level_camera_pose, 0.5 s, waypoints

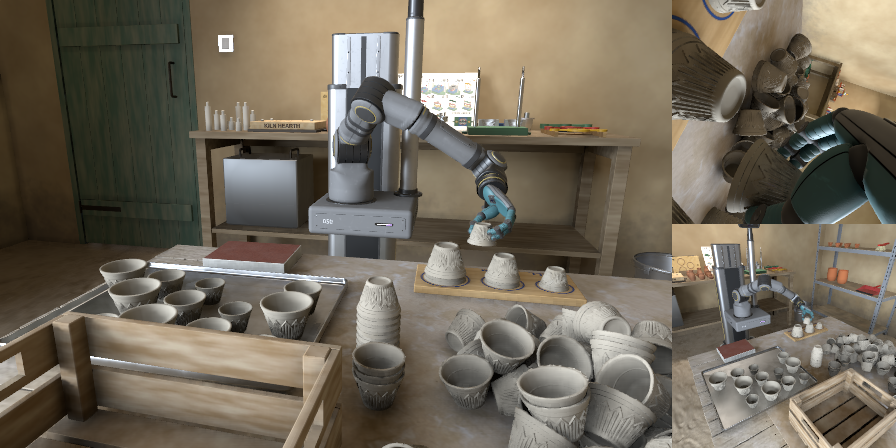R 302 250 908, -67 53 -51, 59 -3 -81, 39, tips 14 11 104, 18 64 105, 4 61 105. Base. Camera 379, 0 25 97, 100 0 0
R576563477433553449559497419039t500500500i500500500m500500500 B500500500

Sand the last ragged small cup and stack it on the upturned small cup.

R611571473460554426587498451024t500514498i500491498m500495498
